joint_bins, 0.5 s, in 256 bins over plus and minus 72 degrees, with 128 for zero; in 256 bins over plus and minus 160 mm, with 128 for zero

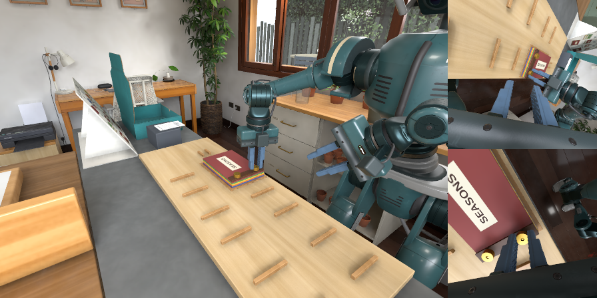R joints 48 58 -50 122 -108 102 163, 379 -254 67, 1 0 -100, -95 32 -1, 18. L joints 66 37 -68 122 -103 55 89, 389 -39 170, 13 -76 -64, 11 -63 77, 30. Torso joints 432. Base. Camera 809 232 423, -49 -76 -43, -84 55 -1

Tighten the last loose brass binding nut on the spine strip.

133 130 122 128 130 125 47 67 128 128 128 128 128 128 128 70 128 128 128 128
